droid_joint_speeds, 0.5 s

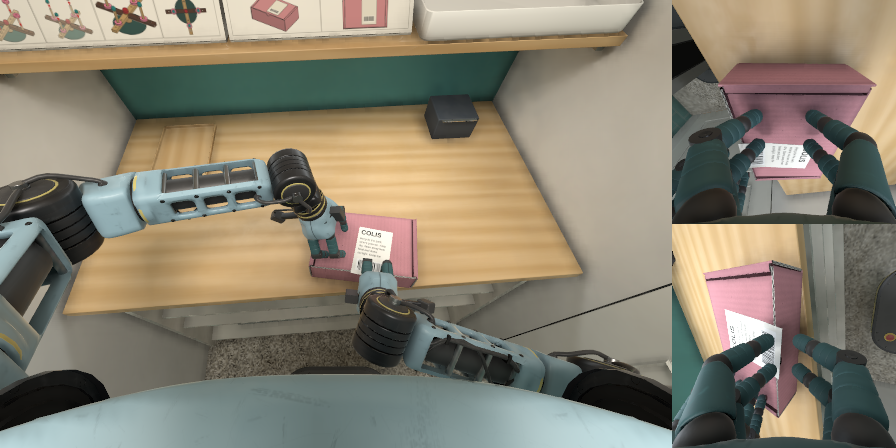R joints 7 30 -70 132 -18 -99 -104, 319 -75 78, 57 -7 -82, -81 10 -58, 18, tips 19 -17 130, 19 17 130, -19 16 129, -19 -16 130. L joints 64 30 -89 102 -110 66 66, 409 3 84, 1 -30 -96, 99 -11 4, 44, tips 19 30 131, 19 -30 131, -19 -30 131, -19 30 131. Torso joints 824. Base. Head 0 60. Camera 120 1 647, 50 0 -86, 0 -100 0

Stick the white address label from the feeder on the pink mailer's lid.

[0.07, -0.02, 0.08, -0.10, 0.11, 0.07, -0.04, 0.78, 0.000, -0.008, 0.002, 0.000, 0.014, 0.005, 0.000, 0.012, 0.004, 0.000, -0.015, 0.004, -0.01, -0.01, 0.00, -0.04, 0.00, -0.02, -0.03, 0.60, 0.000, 0.000, 0.000, 0.000, 0.000, 0.000, 0.000, 0.000, 0.000, 0.000, 0.000, 0.000, -0.001, 0.000, 0.000, 0.000, 0.00, 0.00]
